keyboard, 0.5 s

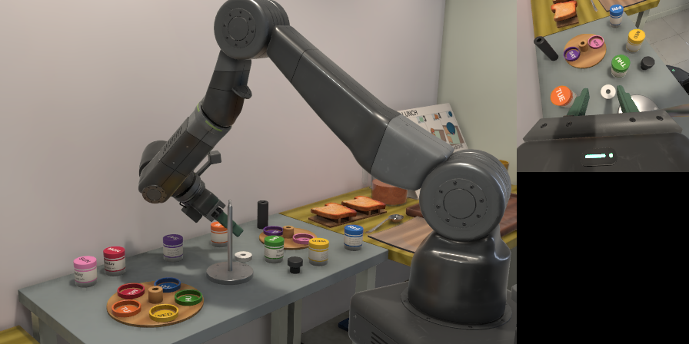R -55 437 1241, 63 71 32, 45 0 -89, 52. Camera 1309, 0 24 97, 100 -1 0

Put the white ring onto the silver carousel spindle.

> d8 f15 s4 e3
